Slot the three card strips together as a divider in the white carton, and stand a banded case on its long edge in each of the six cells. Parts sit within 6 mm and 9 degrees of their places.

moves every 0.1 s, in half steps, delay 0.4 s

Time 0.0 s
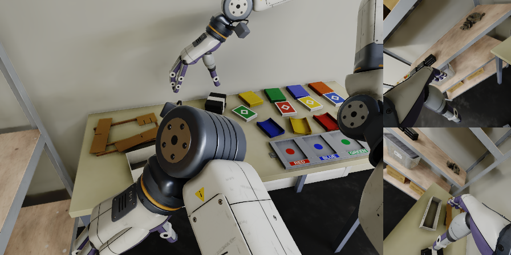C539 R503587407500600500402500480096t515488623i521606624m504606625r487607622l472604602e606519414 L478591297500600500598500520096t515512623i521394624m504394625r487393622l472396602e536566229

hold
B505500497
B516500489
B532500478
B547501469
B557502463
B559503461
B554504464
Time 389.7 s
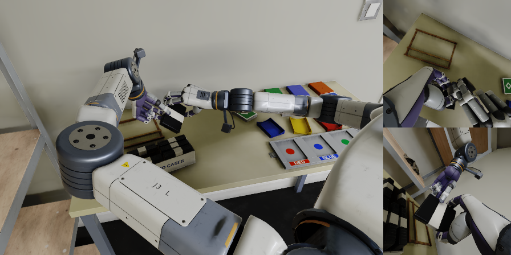C539 R486623430435565540426433489070t516507624i523594627m506591625r489543556l478542551e616623424 L476621421574567510563437455019t515471625i524437626m506437625r490460566l479461559e461570321

Li499507498m500507497r500500497
Lr500500497l501499497
Lr500500497
Rt499506500m500494500 Ll500500498
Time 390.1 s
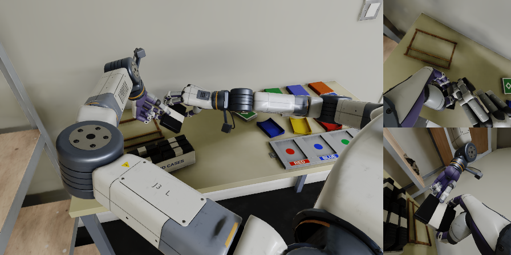C539 R486623430435565540426433489070t516507624i523594627m506591625r489543556l478542551e616623424 L476621421574567510563437455017t515469624i524437625m506437625r490460565l479461558e461570321

R500498500t501500500m500499500 L500498500r500500497l500500498
Rt500498500i500502500m500502500
Rt500496500i500504499m500504500
Rt499486500i500506499m500511500r500499502l500499501 L496504501r500499498l500499498
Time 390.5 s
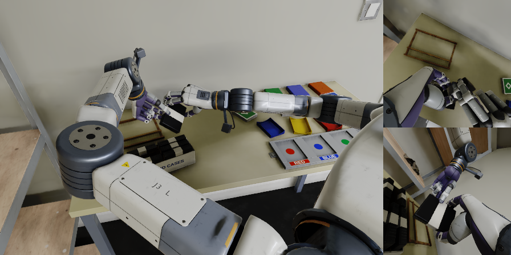C539 R486623430435565540426433489070t516507624i523594627m506591625r489543556l478542551e616623424 L476621421574567510563437455017t515469624i524437625m507437625r490460561l479460555e461570321

Rt499481498i500507498m500515500r500498504l501497503 L489512504500502502500
Rt500486499i500506499m500511500r500499503l501498505 L485514501500504508500
R502500500t500494499i500504499r500499506 L485508493503510517500r500499499l500499499
R502498498l500500502 L487498483505516526500
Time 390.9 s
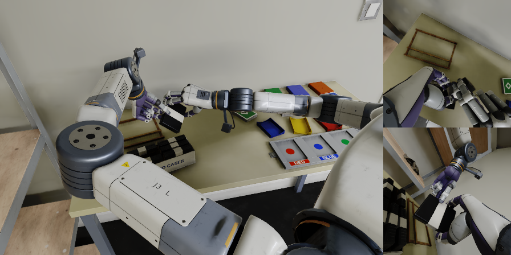C539 R486623430435565540426433489077t516504624i523597627m506594625r489543556l478542551e616623424 L476621421574567510563437455017t515469624i524437625m507437625r490460559l479460553e461570321

R505496497r500499505l500500502 L489492475508520530500
R505496495r500500502 L489492473507520534500m499507498r499499499
R505496497r500500502l501500502 L489494473507520534500
R505494497i500502499m500499500 L489494475507522534500
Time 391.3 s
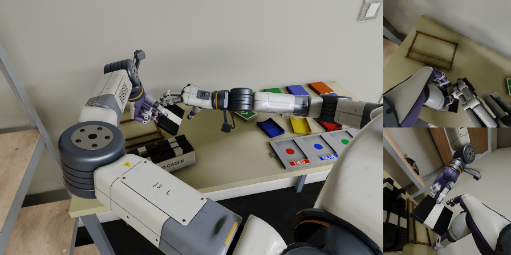C539 R486623430435565540426433489096t515487623i523605625m506607625r490541562l479539556e616623424 L473623421569572508566442452017t515469624i524437625m507437625r490459557l478459551e461570321

R507494497l501500502 L489494475507522534500
R507492495 L491494476507520534500
R507492493 L491494474507520534500e494468468
R507490493 L491496474507520534500
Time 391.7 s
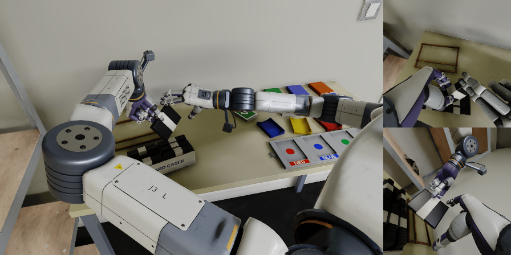C539 R487622430435565540426433489096t515488623i523604625m506607625r490540565l479539558e617623424 L470622416553585504569460440017t515469624i524437625m506437625r490458556l478458551e459565315

R509490496 L489496473505522534500
R509492496 L491496474505522534500
R509492498 L491496474507522534500
R507494495 L491496472507520534500
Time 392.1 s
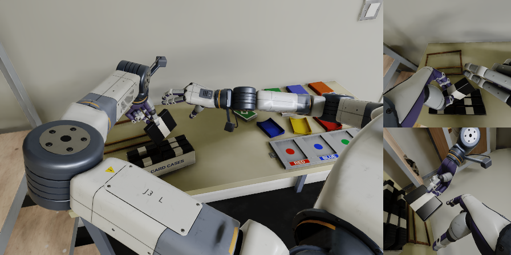C539 R488621429435565540426433489096t515488623i523602626m506606625r490540566l479539559e618622425 L467621411533594502567478429017t515469624i524437625m506437625r490458556l478458551e457560309

R505494495 L489496471507520534500
R505494495 L489496471507520534500
L489498471508520532500
R504496499 L489502473506520532500e494490468
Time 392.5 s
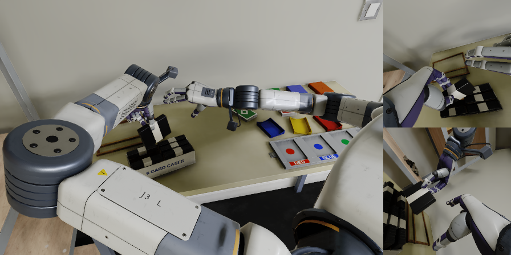C539 R490619428435565540426433489096t515488623i523602626m506606625r490540566l479539559e619621425 L465621406511599504559496420017t515469624i524437625m506437625r490458556l478458551e456556303

L491508474506518530500
R502498498 L492516480503514523500
L496524487503510515500
L499522496
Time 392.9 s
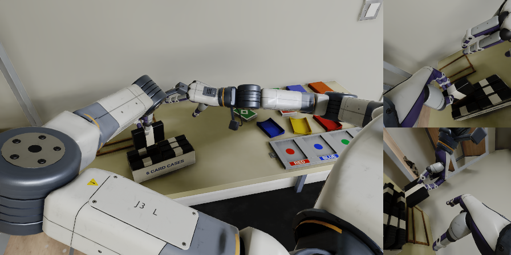C539 R491618427435565540426433489096t515488623i523602626m506606625r490540566l479539559e619621425 L462620401490599509547513413017t515469624i524437625m506437625r490458556l478458551e454555297

R500500500 L500514498
L500504500
hold
hold
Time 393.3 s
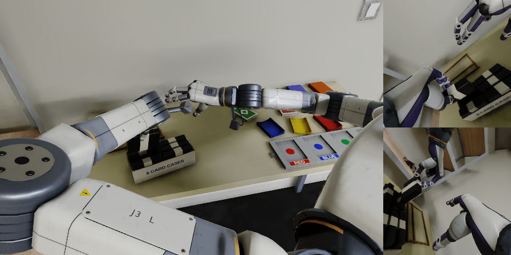C539 R491618427435565540426433489096t515488623i523602626m506606625r490540566l479539559e620621425 L460623397477596513537521409017t515469624i524437625m506437625r490458556l478458551e453556294

L500506502
L500514502502500498500
L500518502
L498518500
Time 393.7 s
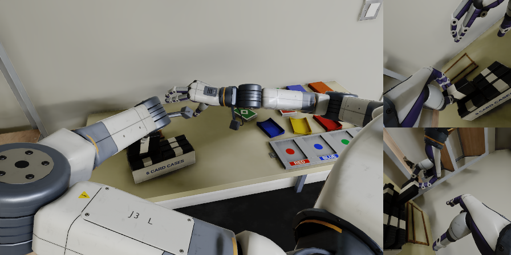C539 R491618427435565540426433489096t515488623i523602626m506606625r490540566l479539559e620621425 L460624397477596513537521409017t515469624i524437625m506437625r490458556l478458551e453557294

L500516500
L500514498
L502510498
L501510496
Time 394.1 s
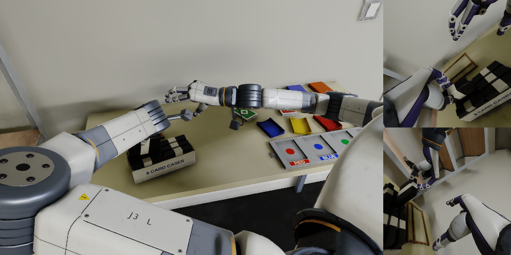C539 R491618427435565540426433489096t515488623i523602626m506606625r490540566l479539559e620621425 L460627398478596514537522410017t515469624i524437625m506437625r490458556l478458551e452559294

L501510494
L503508495
L503506496
L502506500496500497500
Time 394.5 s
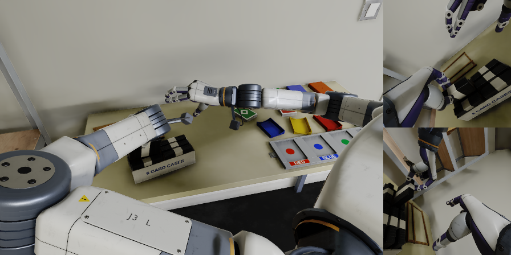C539 R491618427435565540426433489096t515488623i523602626m506606625r490540566l479539559e620621425 L460630397478596514537522410017t515469624i524437625m506437625r490458556l478458551e452560294

L498508508489500494500e510484520
L495508515482498488500
L490508518481496484500
L486510518486496481500
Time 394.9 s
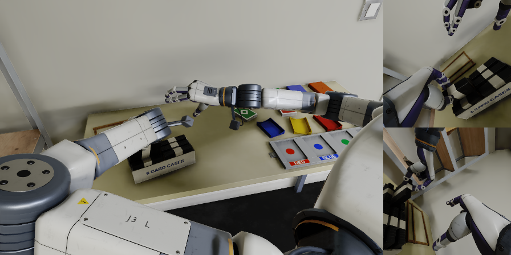C539 R491618427435565540426433489096t515488623i523602626m506606625r490540566l479539559e620621425 L460631397478597513537521410017t515469624i524437625m506437625r490458556l478458551e452561294

L484514511492498480500
L483516505496500479500
L488512500
hold
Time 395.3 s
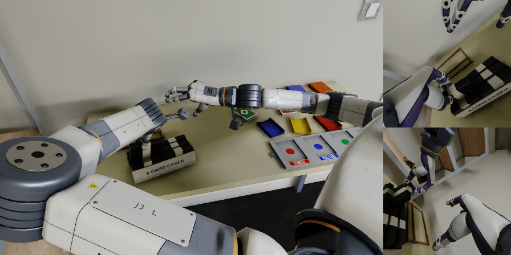C539 R491618427435565540426433489096t515488623i523602626m506606625r490540566l479539559e620621425 L459633399487599502540507409017t515469624i524437625m506437625r490458556l478458551e454558300

hold
hold
Lt501488497i499507498m500507497r500499500
L498504500500500498500
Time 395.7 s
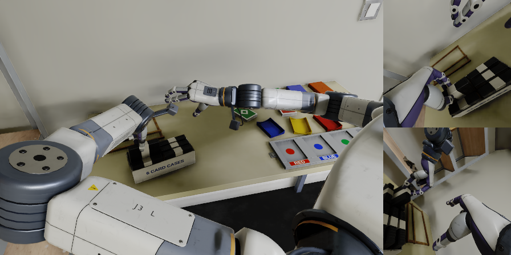C539 R491618427435565540426433489096t515488623i523602626m506606625r490540566l479539559e620621425 L457636400497600500540502409017t515469624i524437625m506437625r490458556l478458551e453561299

L496510499
L496522497501500496500
L496532497503500495500
L496536497
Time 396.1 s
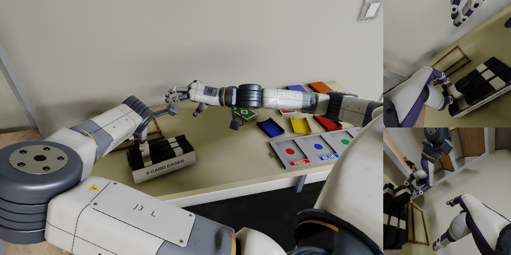C539 R491618427435565540426433489096t515488623i523602626m506606625r490540566l479539559e620621425 L457636400497600501540502409017t515469624i524437625m506437625r490457556l478458551e453561299

L496530499
L498518500e501504506
hold
hold
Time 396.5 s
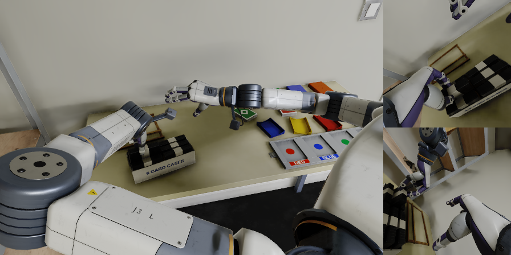C539 R491618427435565540426433489096t515488623i523602626m506606625r490540566l479539559e620621425 L457641399500600502540502409017t515470624i524438625m506438625r490457556l478458551e452564299

L502502500
L500502500
hold
hold
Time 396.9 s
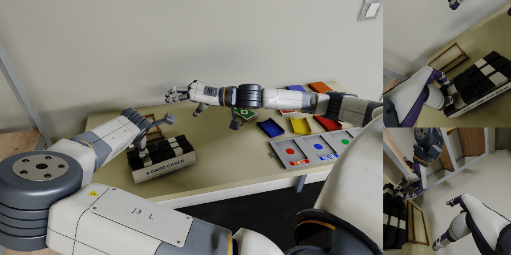C539 R491618427435565540426433489096t515488623i523602626m506606625r490540566l479539559e620621425 L456643399500600502540502409017t515469624i524438625m506438625r490457556l478458551e452565299

Lt501494498i500503499m500503498
L500500500t500501500i500501500m500501500
Lt500502500i500498500m500498500
L500498500t500504500i500496500m500496500
L500492500t500510500i500489500m500489500r500501502l500501501
L500482500t500515500i500487500m500487500r500500504l501503503
L500460500t500510500r500501504l501502505
